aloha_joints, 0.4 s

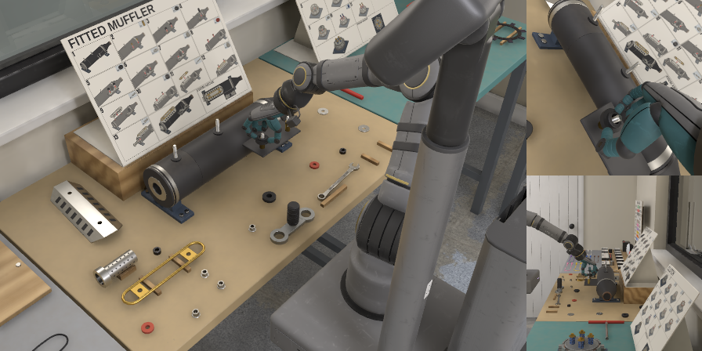R joints 80 37 62 107 -9 28 -44, 494 -149 923, 0 0 -100, 94 33 0, 15, tips 14 20 91, 14 58 92, 5 38 53. Torso joints 524. Base. Camera -286 710 1828, 51 -56 -66, -74 -67 0
[1.403, 0.649, 1.081, 1.863, -0.157, 0.493, -0.769, 0.19, 0.014, 0.020, 0.091, 0.014, 0.058, 0.092, 0.005, 0.038, 0.053, 0.524, 0.000, 0.000, 0.000]

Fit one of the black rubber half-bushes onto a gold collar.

[1.387, 0.669, 1.057, 1.875, -0.169, 0.463, -0.773, 0.00, 0.014, 0.024, 0.089, 0.015, 0.051, 0.089, 0.005, 0.038, 0.053, 0.524, 0.000, 0.000, 0.000]
